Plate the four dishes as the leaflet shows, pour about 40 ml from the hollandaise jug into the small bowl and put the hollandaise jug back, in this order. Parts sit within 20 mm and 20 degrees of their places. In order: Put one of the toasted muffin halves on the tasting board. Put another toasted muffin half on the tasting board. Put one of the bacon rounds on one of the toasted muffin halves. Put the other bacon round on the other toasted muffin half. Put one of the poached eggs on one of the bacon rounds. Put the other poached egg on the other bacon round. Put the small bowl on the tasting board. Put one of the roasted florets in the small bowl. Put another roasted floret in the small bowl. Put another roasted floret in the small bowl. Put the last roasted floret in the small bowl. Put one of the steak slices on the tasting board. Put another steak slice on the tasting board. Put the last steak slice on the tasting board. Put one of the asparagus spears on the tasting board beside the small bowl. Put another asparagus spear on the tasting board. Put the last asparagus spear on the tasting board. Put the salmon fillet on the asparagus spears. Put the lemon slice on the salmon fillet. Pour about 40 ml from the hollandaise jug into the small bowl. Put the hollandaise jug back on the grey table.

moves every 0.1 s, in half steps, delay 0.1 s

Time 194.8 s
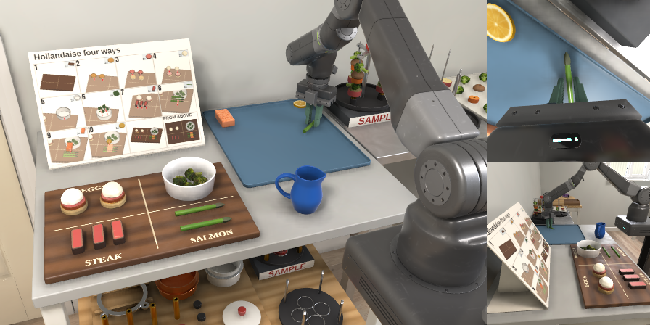C534 R558669566500600500584500446015e564553493

hold
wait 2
R501498498502500501497
R501498498502500501496
R501498498500500500500
hold
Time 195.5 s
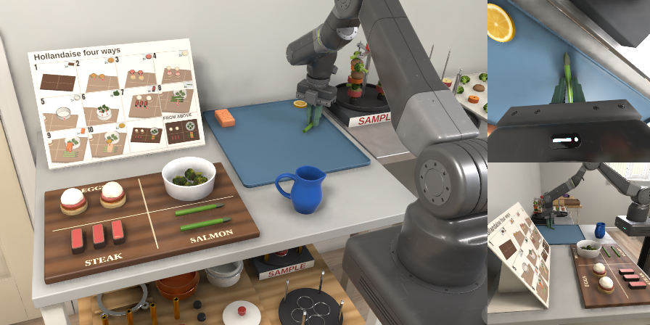C534 R558669565500600500584500446012e564553492

hold
hold
R501490498
R501480498
R501472498
R499470497
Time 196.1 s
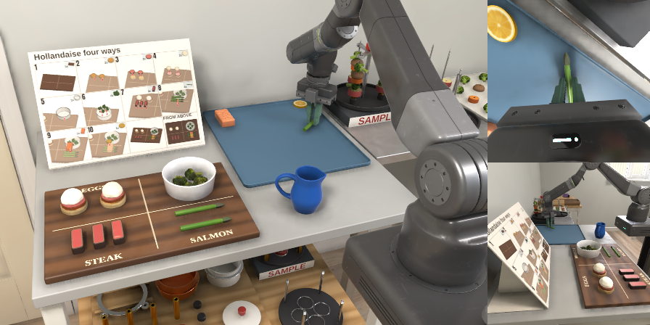C534 R558667566500600500584500446012e564552492

R498478499
hold
R501498498
hold
R501494498
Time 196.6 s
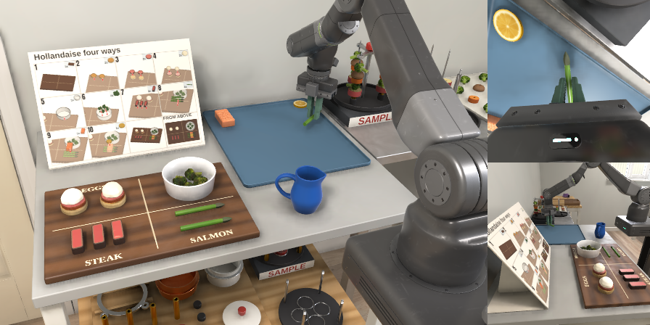C534 R558663566500600500584500446012e564550491

R498476495
R494456487
R479442465
R464440440500502500500
R450454422500510500500
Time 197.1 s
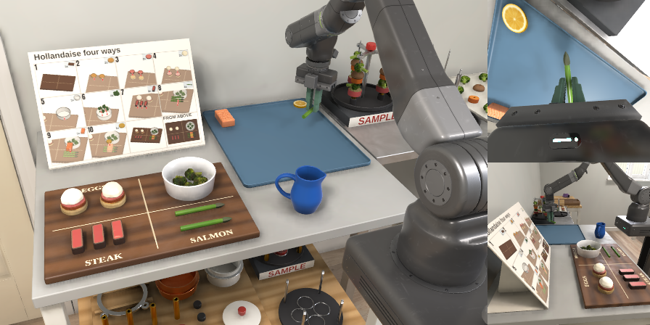C534 R555654560500600500584500446012e564543486

R445472412500520500500
R443486407500522500500
R441492406500518500500
R441496406498516499500
R441498404498516499500
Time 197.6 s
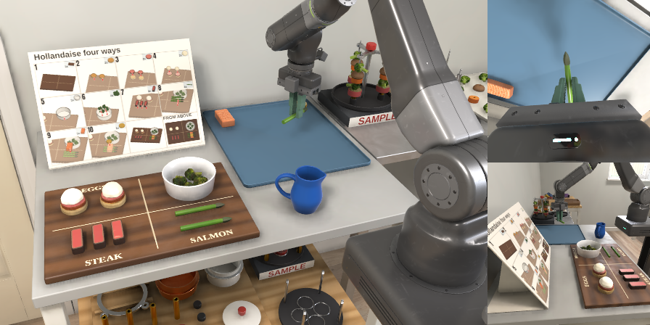C534 R539648536500600501574500433012e557528471

R441500404499516502500
R441498404499514502500
R443498407500514500500
R443500407500514500500
R441498404500516500500
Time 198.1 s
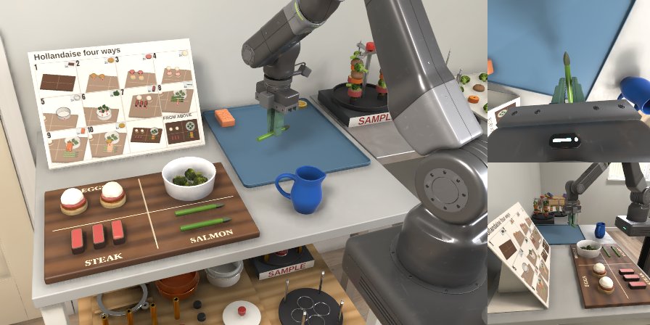C534 R523648511500600500564500423012e548521456

R441498404499516502500
R443498407499514502500
R443498407498514499500
R441498404498516499500
R441500406499516502500
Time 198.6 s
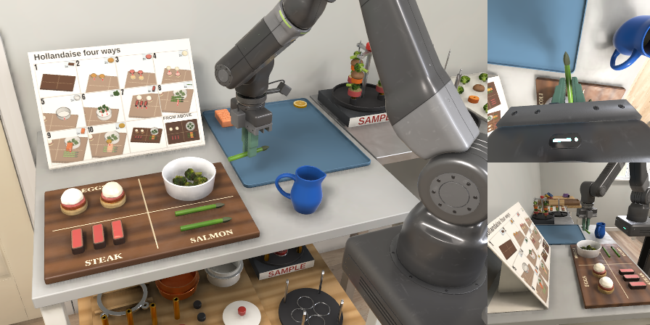C534 R506648485501600500552500415012e540516441

R443500407499516502500
R443498407499518502500
R444500407500520500500
R446506410500520500500
R453518419
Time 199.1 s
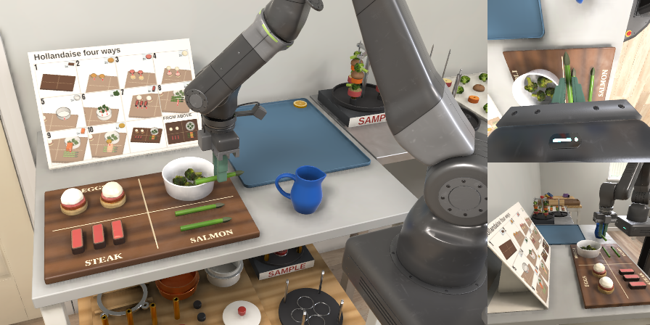C534 R490649459501600501537500407012e533515426

R462530435499504502500
R479544465
R493554489
R502550501
R502538501
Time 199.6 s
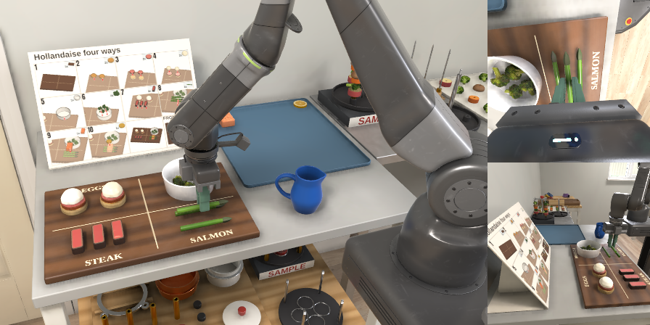C534 R482660448500600500533500406012e523522420

R503526499
R503518499
hold
hold
R502498501
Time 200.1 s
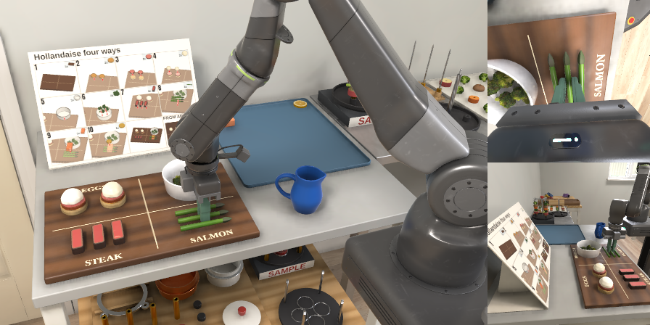C534 R483666448500600500533500406012e518526421

hold
hold
hold
hold
R502498501
hold
hold
hold
R503498499500500500504
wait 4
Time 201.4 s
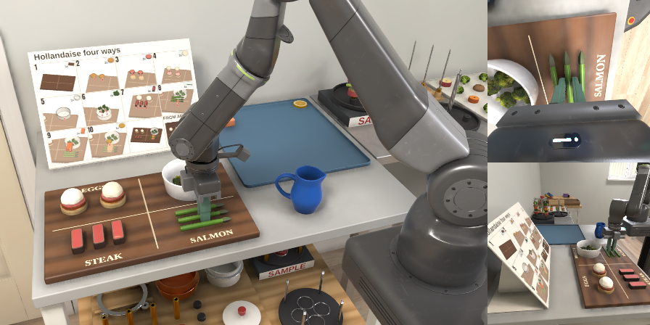C534 R483666448500600500533500406016e519526421

hold
R502486501
R503470503
R508452518
R512440536500498500500
R516448555500492500500
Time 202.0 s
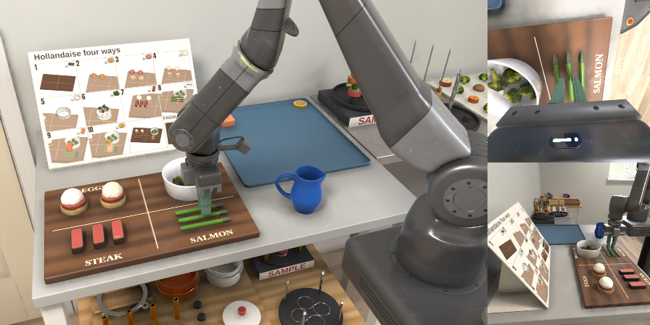C534 R483660450500600500533500406016e523522421

R518468566501484498504
R517484564501474496500
R515490557501466496508
R518492562501462496500
R523494572503462497503
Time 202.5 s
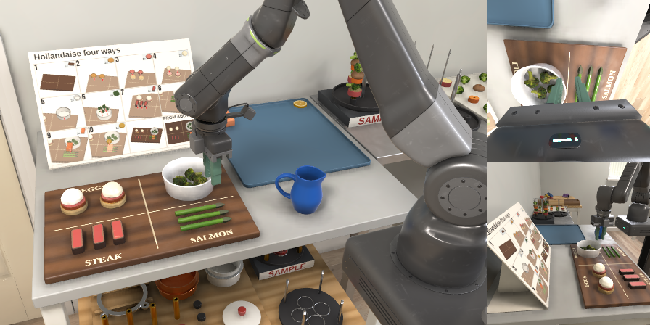C534 R487652466502600501550500414024e529519429

R524498585503462497500
R525500594503462497503
R528500599503462497500
R528498598503462499503
R526498597504462499500
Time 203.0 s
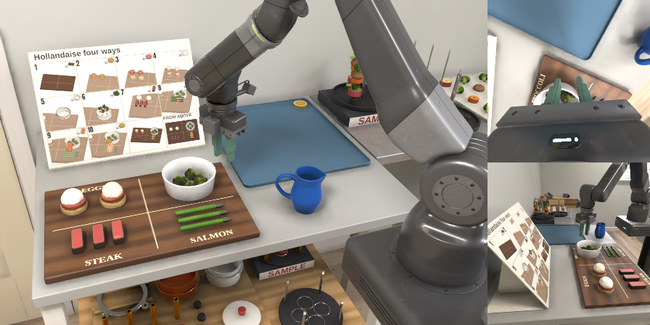C534 R493651490504600504578499437030e531523441

R526498597504462499503
R525498594505462498500
R520498590505462498504
R514498584504462499500
R509498580504464499500
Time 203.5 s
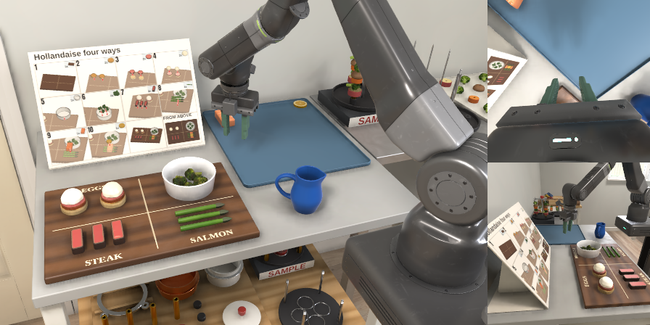C534 R499651516503600508595500469040e534529455

R504498587504466499500
R496498599504466499506
R488498604504464499500
R478500601504464501503
R475502587504464501500
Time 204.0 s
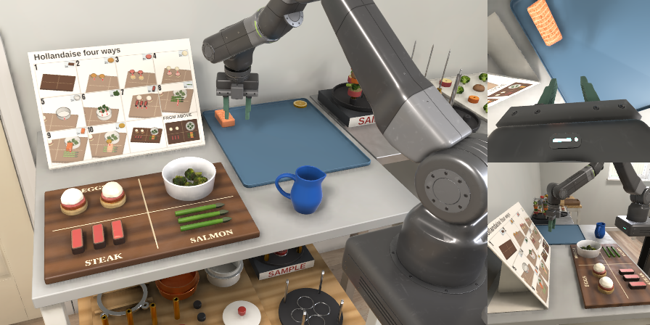C534 R499651542500599512600499502046e535540468

R475504574506464502500
R476510566506466502500
R480518561504474501500
R485532546502486501500
R492540529502496501503
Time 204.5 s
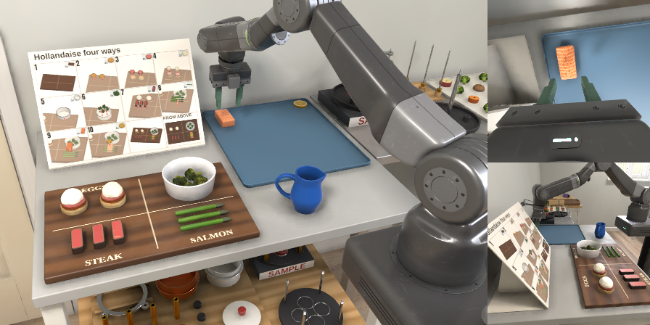C534 R492654563495599514594500533049e533557479

R495528515
hold
R502498501
R503498499500500500503
hold
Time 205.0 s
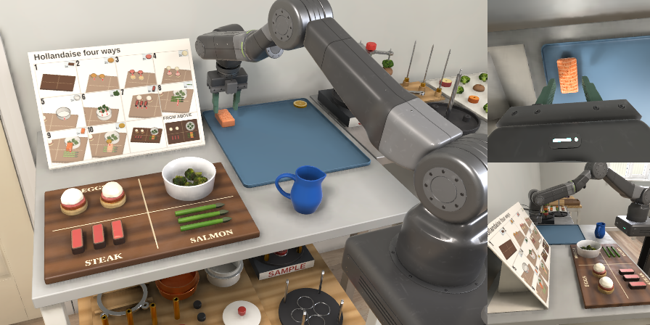C534 R490660567495599515594500535052e531566482

hold
hold
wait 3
R500520500
R500540500500498500497
R499542502
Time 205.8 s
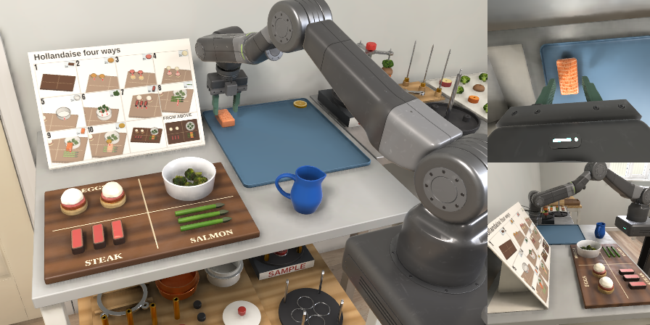C534 R490663567495599515594500535049e531567482

R499526502500500500497
R500512500
hold
R503498499
hold
hold
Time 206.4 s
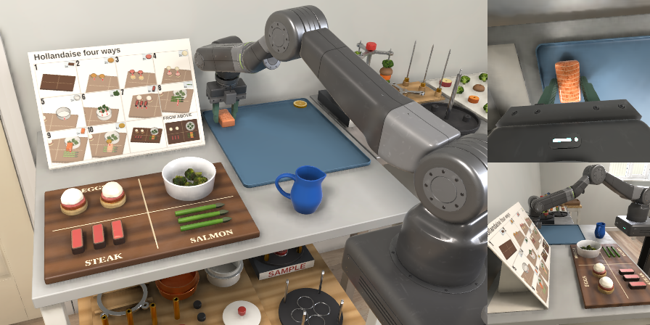C534 R490669568495599514594500535046e530572483

hold
R503498499500500500497
R503498499500500500496
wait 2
R501498498501500503497
hold
R503498499500500500500
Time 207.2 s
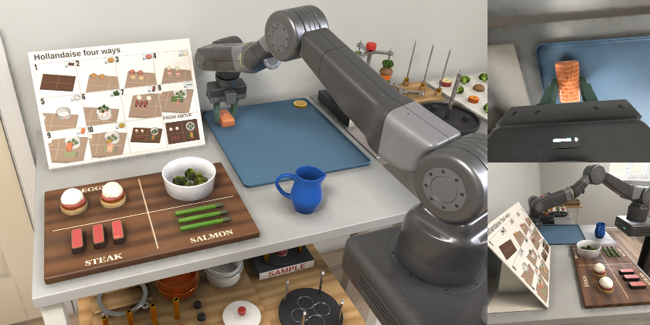C534 R490669568494599515594500535041e530572483

hold
hold
R503490499
R501480498
R501470498
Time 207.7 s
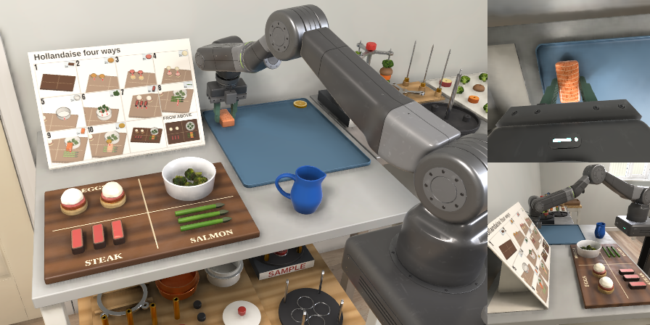C534 R490668568495599515594500535040e530572483

R503466499
R503476499
hold
hold
hold
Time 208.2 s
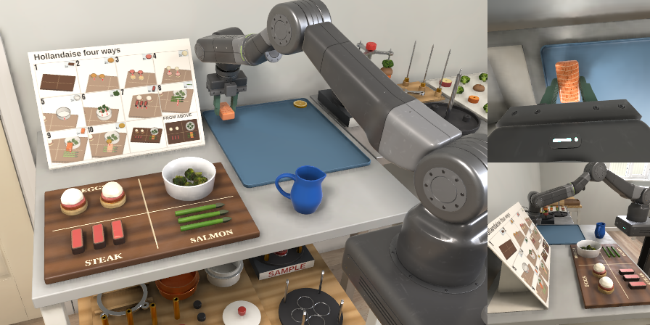C534 R490662568495599515594500535040e531568482

hold
R504478495
R507456486
R516442463
R525444439
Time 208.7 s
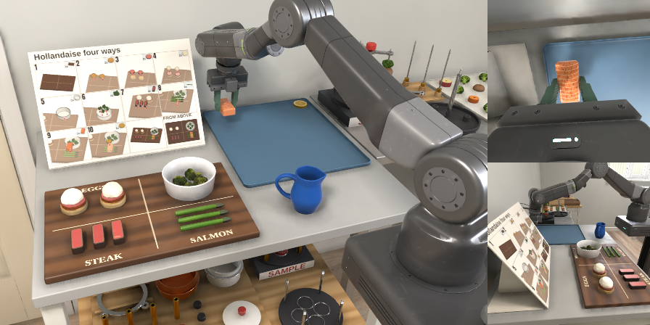C534 R491657566495599515594500535040e531564481

R532458418
R537478405
R535490398
R529496398
R519498394
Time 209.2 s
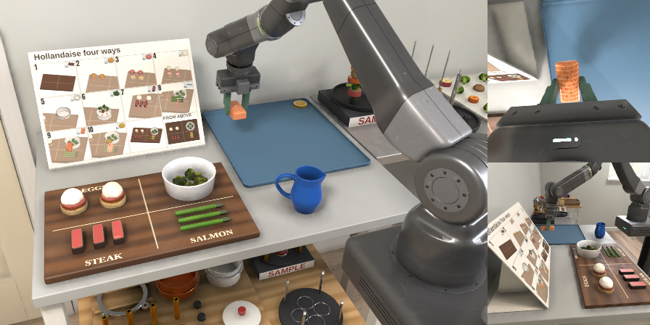C534 R499650542494599515594500535040e537539468

R511498393
R501498394
R492498395500502500500
R483498396
R478498396
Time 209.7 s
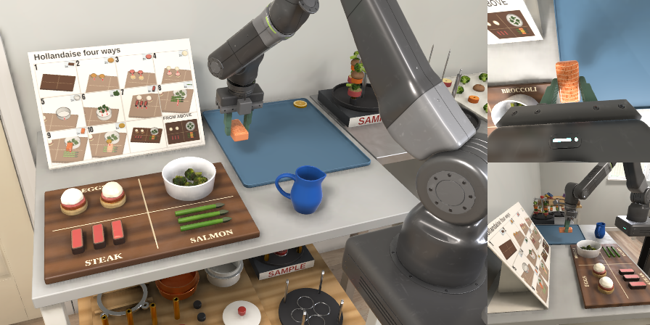C534 R499650513494599515594500534040e537525453

R476498396
R476498396
R476498397
R478498398
R478498398498502499500
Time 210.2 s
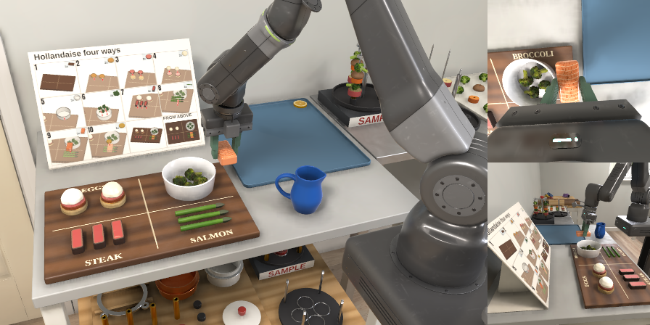C534 R492650485495599515594500534040e534519437

R478500396
R476504397
R477510400
R480526408
R484538422
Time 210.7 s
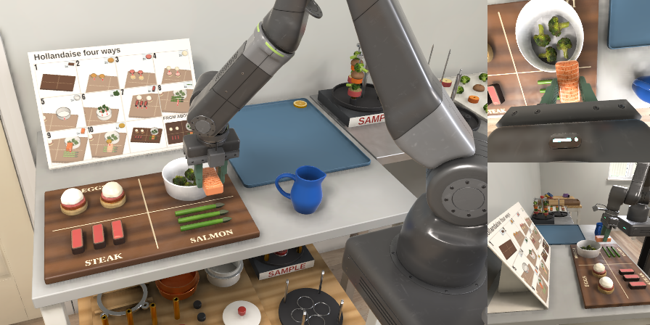C534 R485652457495599515594499533040e530516421

R489542449
R496540475
R501526492
R503514499
hold
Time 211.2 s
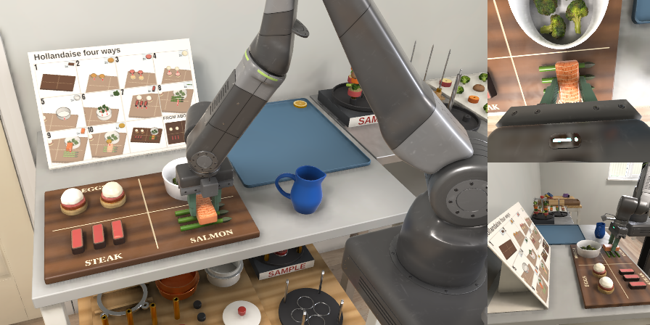C534 R483662448495599515594499533040e522522416

R502500501
hold
hold
R502498501500500500508
hold
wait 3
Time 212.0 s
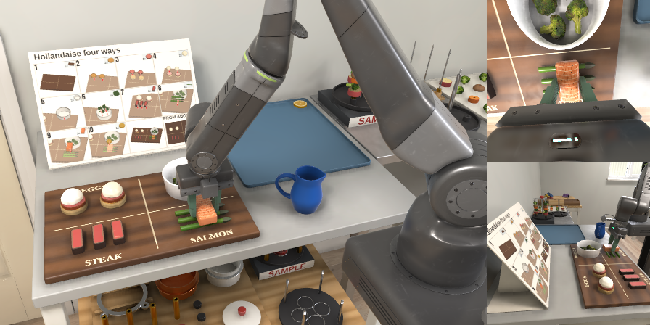C534 R483662448495599515594500533043e521522416

hold
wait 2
R503476499
R503454503
R514452526
R527462555500502500500
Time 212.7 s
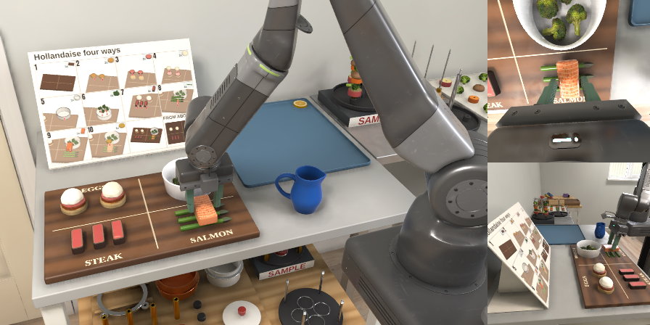C534 R483657448495599515594500534048e525519415

R538474578500508500500
R543484592502514501500
R545494597502516501500
R547496598502518501500
R547498598500516500500
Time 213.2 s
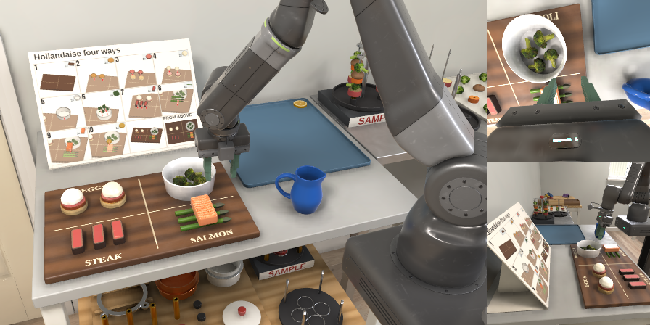C534 R492651469496599515597500525048e532516427

R547498598500514500500
R545500597502514501500
R545498597503514499500
R548498596503512499500
R548498596502512501500
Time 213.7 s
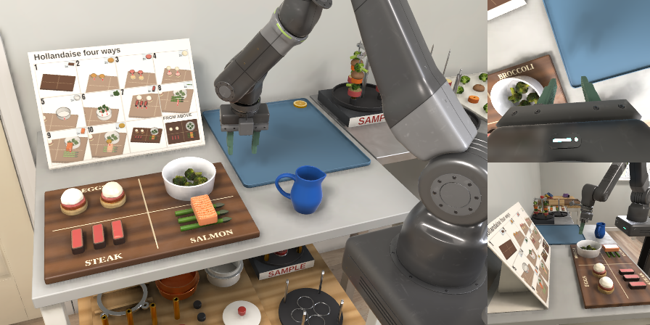C534 R505651496498599516599500511048e538519443

R548498596502514501500
R545498597502514501500
R545498597503514499500
R546498596503514499500
R546498596500512500500
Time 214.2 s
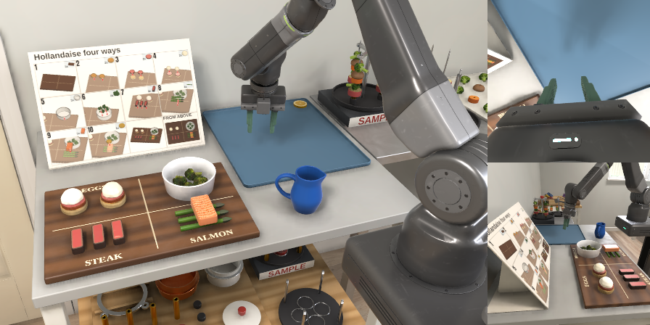C534 R517651523500599517600500499048e544525458

R545498597500512500500
R547498598502514501500
R546498596503514499500
R546498596503514499500
R546500596502512501500
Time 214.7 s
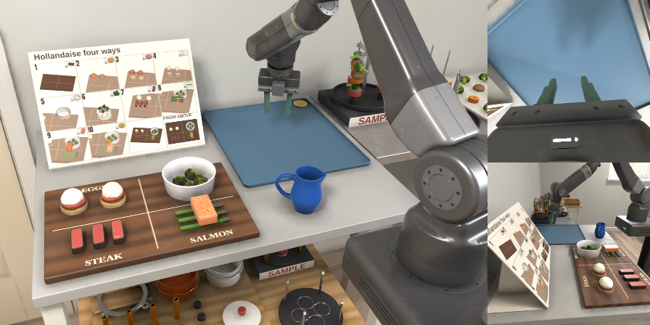C534 R529651550502599517599500486048e550534473

R548498596502512501500
R545498597502514501500
R543502597503520499500
R544506595501522498500
R543514592500516500500
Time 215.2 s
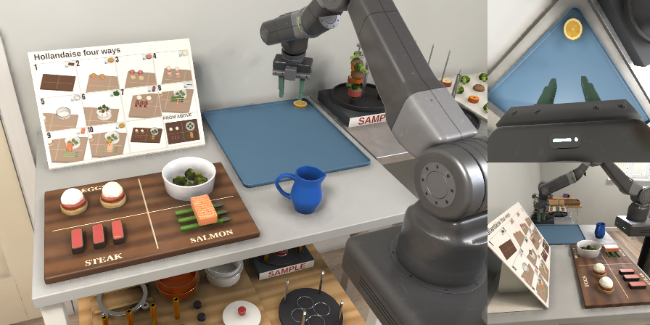C534 R542651578505598517596500472048e555550487

R541522585502508501500
R530532562
R517536536
R507524515
R503508503
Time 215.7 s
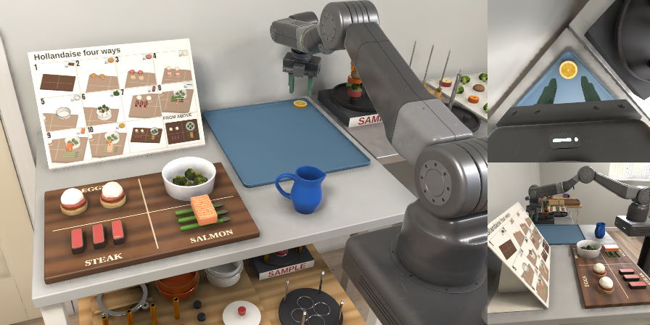C534 R551659597506598516594500465048e559574499

R501500498
hold
hold
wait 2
R499498497
R497498497
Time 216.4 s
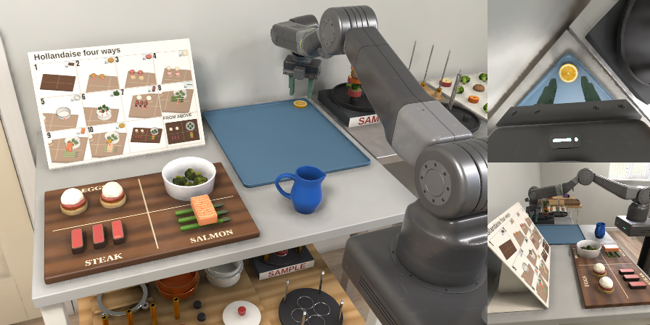C534 R551660598506598517594500465048e559575500

hold
hold
hold
R504520501497500501500
R505542504495500502500
R504546506
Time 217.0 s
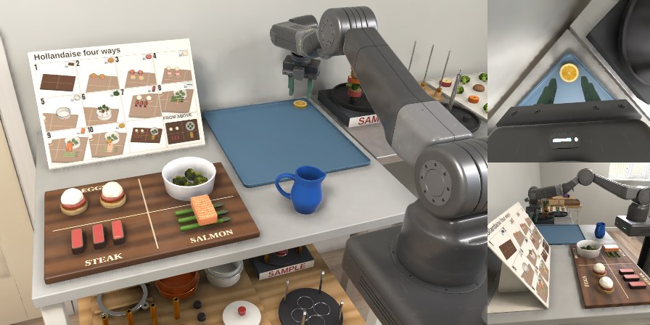C534 R551662598506598516594500465048e559577500

R501530503
R501514498
hold
hold
hold
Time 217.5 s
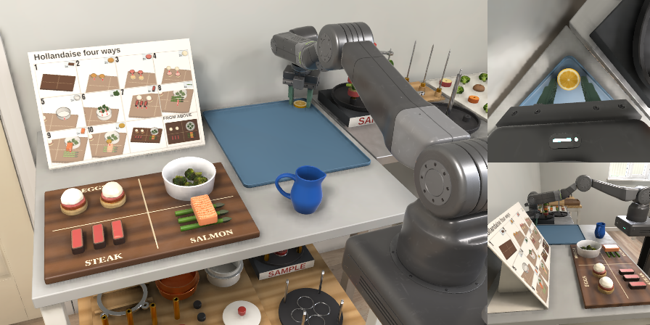C534 R551669599505599515594500465048e560585502

R501498498500500500497
hold
hold
hold
R499498497500500500496
hold
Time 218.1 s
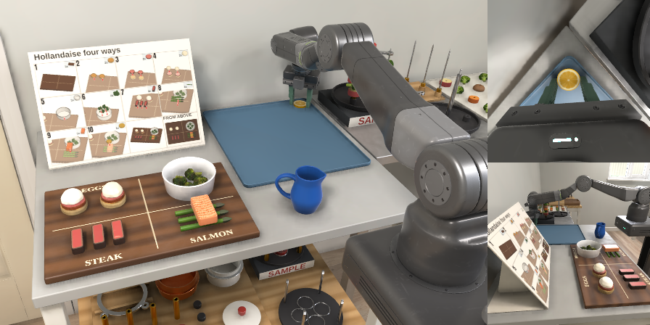C534 R551669599505599514594500465045e560585502

hold
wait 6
R501490498
R501480498
R501470498
R501468496
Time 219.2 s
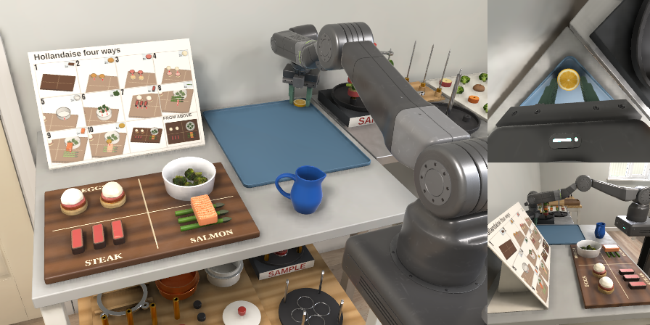C534 R551668599505599514594500465044e560584502

R501476496
R501490498
hold
hold
R499478491
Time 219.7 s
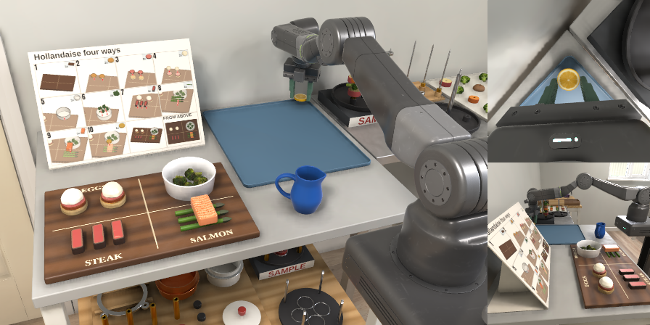C534 R551663599505599514594500465044e560582502

R494456483
R481444459
R472450432
R464460412
R458476404
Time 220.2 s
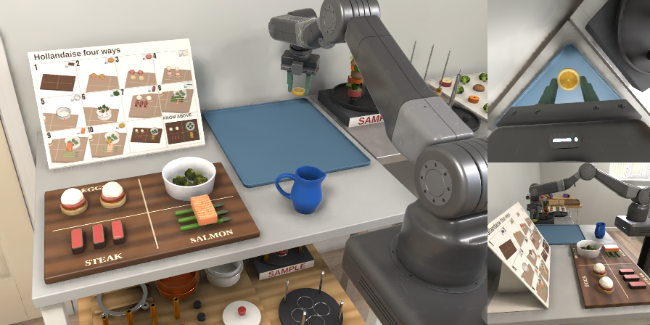C534 R548654591505599515594500465044e558564496

R455488401
R455494401
R455498401
R456498399
R458498399
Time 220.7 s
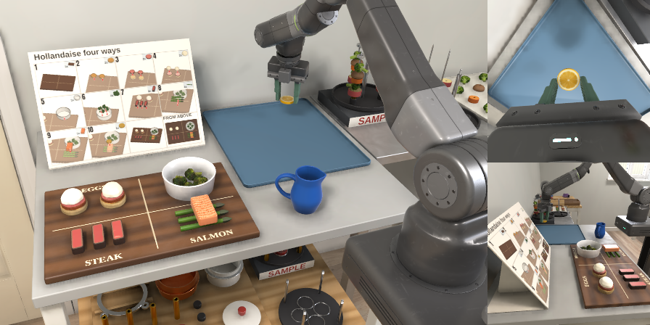C534 R535650564505599515594500465044e552542481

R457498401
R457500401
R455498401
R456498399
R458498399
